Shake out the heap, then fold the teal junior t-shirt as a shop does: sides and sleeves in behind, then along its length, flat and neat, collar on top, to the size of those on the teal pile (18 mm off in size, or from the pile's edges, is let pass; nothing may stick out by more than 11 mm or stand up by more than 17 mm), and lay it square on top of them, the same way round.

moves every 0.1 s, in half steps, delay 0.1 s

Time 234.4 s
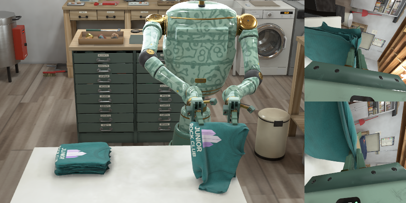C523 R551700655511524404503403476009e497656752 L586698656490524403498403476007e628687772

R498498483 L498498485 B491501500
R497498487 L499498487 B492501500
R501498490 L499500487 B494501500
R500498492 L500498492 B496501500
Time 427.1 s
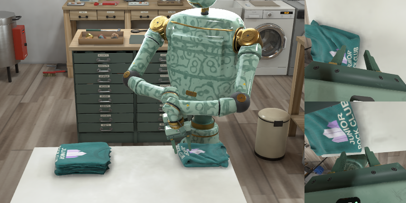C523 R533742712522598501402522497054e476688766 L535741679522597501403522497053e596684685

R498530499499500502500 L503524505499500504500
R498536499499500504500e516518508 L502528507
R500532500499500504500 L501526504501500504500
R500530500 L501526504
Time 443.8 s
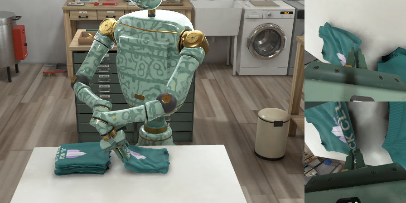C523 R470746699547588501412547498007e411692762 L472745666547588501412547498007e516683679

R494478500501500502500 L494478500501500502500
R492474498501500504500 L492474498499500504500
R492474498 L492472498499500504500
R492472498499500504500 L492472498501500504500e501478480
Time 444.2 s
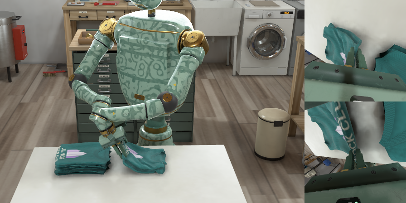C523 R469742699544590501410544498007e409690760 L470740666544590501410544498007e517681677

R492472498501500504500 L492474500e502474478
R492474498 L492474498499500502500e501476480
R492476500501498502500 L492476498499500504500e500480484
R494478500499500502500 L494478498e500480485
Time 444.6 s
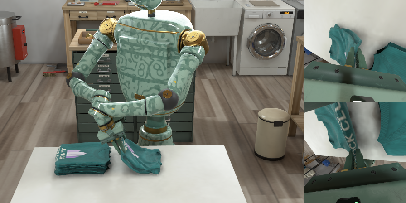C523 R467736698542591501409542498007e406686758 L468735665542591501409542498007e518675672

R496484499499500504500 L496482499501500502500e499482487
R498492499 L498490501
R500496500
hold
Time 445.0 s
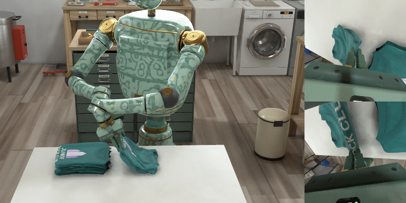C523 R466733698541591501409541498007e405685758 L468732665541591501409541498007e518673670

hold
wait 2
B502497500
B507490500
B513482500
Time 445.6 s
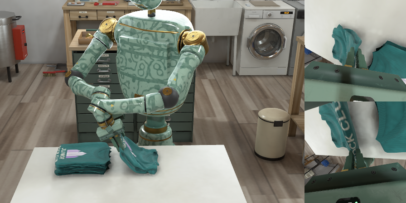C523 R466733698541591501409541498007e404685758 L467732665541591501409541498007e517673670

B518475500
L496500499 B522470500
B524467500
B523467501
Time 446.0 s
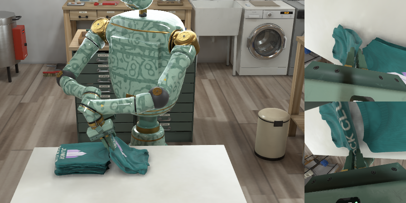C523 R452733698541591501409541498007e388685757 L453732665541591501409541498007e501673670

B521470501
B518475500
B513482500
B507490500
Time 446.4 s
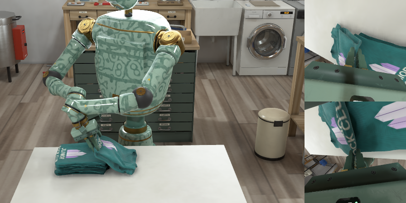C523 R438733697541591501409541498007e377685756 L439732664541591501409541498007e489673669

hold
hold
hold
hold
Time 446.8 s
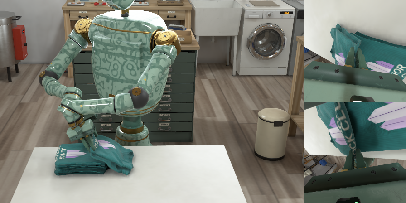C523 R435733697541591501409541498007e374685756 L437732664541591501409541498007e487673669

hold
hold
B501499500
B504495500
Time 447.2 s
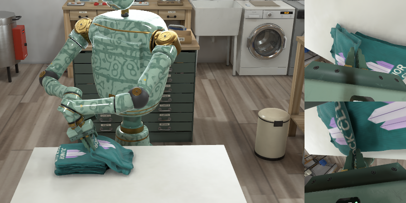C523 R435733697541591501409541498007e374685756 L437732664541591501409541498007e486673669

B509488500
B515481500
B519475500
B522471500
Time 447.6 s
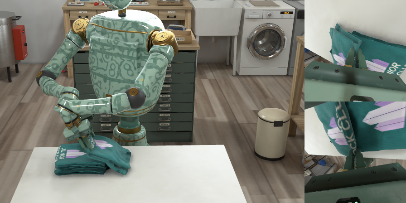C523 R428733696541591501409541498007e365685756 L430732663541591501409541498007e477673668

B523470500
B522472499
B520475499
B516480500
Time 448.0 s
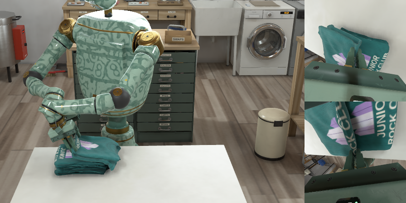C523 R412733695541591501409541498007e349685755 L414732662541591501409541498007e462673667

B510487500
B504494500
hold
hold
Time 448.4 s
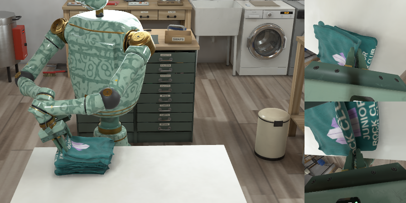C523 R406733695541591501409541498007e345685754 L407732662541591501409541498007e457673667

hold
hold
hold
hold
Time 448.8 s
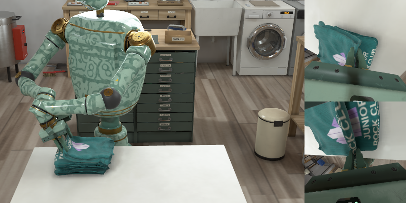C523 R406733695541591501409541498007e345685754 L408732662541591501409541498007e458673667

R496504499501498498500 L498504499501498498500
R492508498500496494500 L492508498500496494500
R490512499500498492500 L490510497500496494500
R490510499500498494500 L490510499499498496500
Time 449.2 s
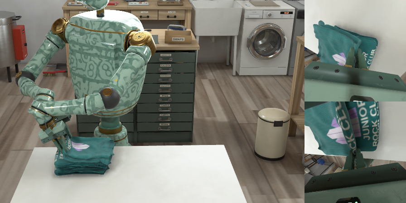C523 R406734695542591502410543496007e345685755 L407733662543590502410543497007e455673668

R490510497499498496500 L494510500499498496500
R492508498501498496500 L494508498499498496500
R492508498501498496500 L492508498
R492508498 L492508498499498498500
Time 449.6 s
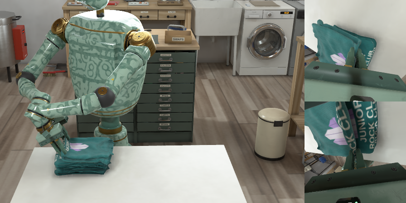C523 R404737694546589502411546495007e345686756 L406735661546589503411546495007e451673671

R494508498 L494508500
R494508500 L494506498
R494508500 L494506498
R494508500 L494506500
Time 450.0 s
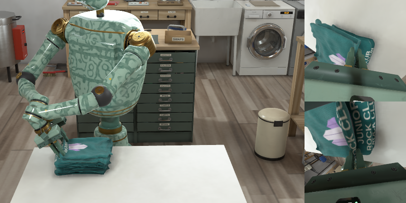C523 R402739694547588503412547495007e345687757 L404737661547588503412547494008e448673674

R494506500 L494508500
R494506498 L494508498
R494506498 L494506498
R496506501 L496506499
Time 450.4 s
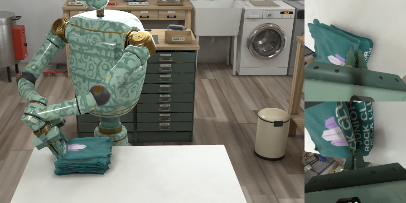C523 R401740694547588503412547495008e345687757 L403739661547588503412548494008e446673676

R496506501
hold
R498502499
hold
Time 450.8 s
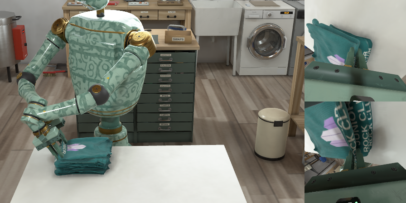C523 R400740694547588503412547495008e345687757 L403739661548588503412548494008e445673676

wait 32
R496502501 L496502501501500504500
R494502500499498504500 L494502500
R492502500 L494504500499500504500
R494502500501500504500 L494502500499500504500
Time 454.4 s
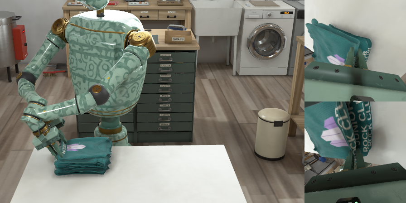C523 R400740694547588503412547494008e345687757 L402739661547588503412547494008e445673676

hold
R498504499499500502510 L498502499501500502510
R496502499499500502500
R496500501499500504500 L498500499499500504500
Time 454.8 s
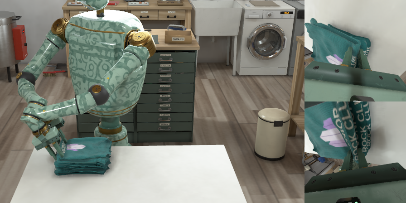C523 R399741694546589503411546495018e345687757 L401740661545589503411546495019e445673676

R496496501500500506500 L496496501498500508497
R496496501500500508509 L496496501500500508508
R494496500499500510500 L494496500500500508500
R492494500499500510509 L490494499499500510516
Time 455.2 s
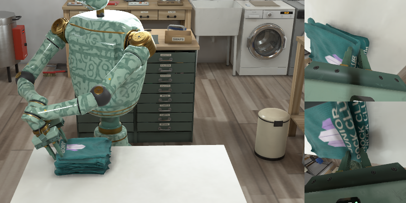C523 R398740694541591503409542494027e345686757 L400739661541591503409542494027e447673675

R492494500499500510500 L490494499499500512500
R490494499499500512500 L492494500499500512500
R488494499499500512500 L490494499499500510500
R485494500499500510500 L486494498499500510500
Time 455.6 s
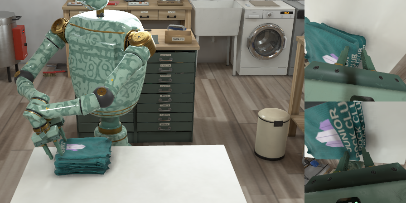C523 R396739693534594502406534494036e344684755 L398738660534594502406534494036e450674673

R482494499499500510500 L480496499499500512500
R480494499499500512503 L479494501499500512503
R480494499498500514500 L479494501499500512500
R480494499498498514500 L480494499499500512504
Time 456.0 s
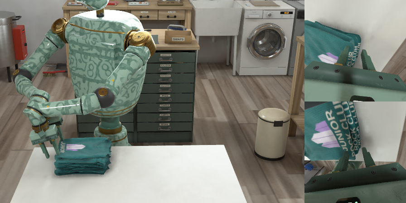C523 R392738693526597501404526494039e342682754 L394737660526597501404526494039e451674672

R484492500499500512500 L484492500499500512500
R487490501499500510500 L488490499499500512500
R492486500499500510500 L494486500499500512500
R496482501499500510500 L496482501499500510500
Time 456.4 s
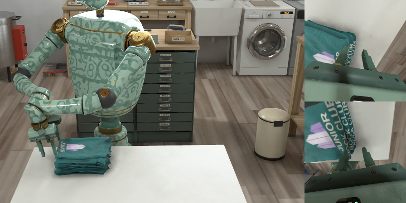C523 R388736693516599500402516494039e341679753 L391734660516599501401516494040e454674670

R498478499499500510500 L498478501499500510500
R498474499499500510500 L498474499499500510500
R499472502499500510500 L498472499500500508500
R499470502500500508500 L498470501500500508497
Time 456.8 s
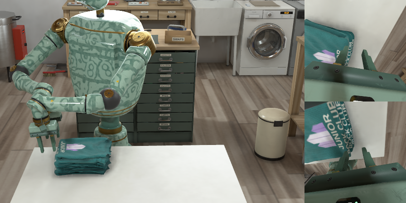C523 R388731693510599500401510494039e340677751 L390730660510600500401510494040e457674668

R502470501500500508500 L502470501500500508500
R508470500500500506496 L510470501500500506500
R520470503500500506500 L520470503501500504500
R528468503500500506495 L528468503501500504495
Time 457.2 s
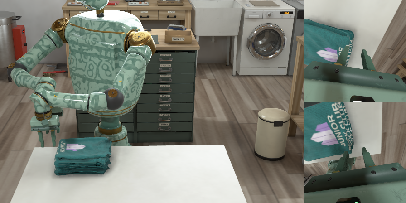C523 R389725693505600500400505494035e339672747 L391724660504600500400504494037e461673665

R536466503500500506500e516484469 L536468503501500504500
R545466503501500504497 L545466503499500504500
R551464503 L550466505499500504500
R550466505499498502500 L550468505
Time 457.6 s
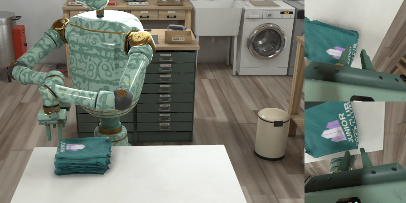C523 R399717693501600500400501494030e343667739 L401716661500600499400500494032e473671659

R532480504499498502500 L532480502
R512492503 L512492501502500499497
hold
L498500501500500500500
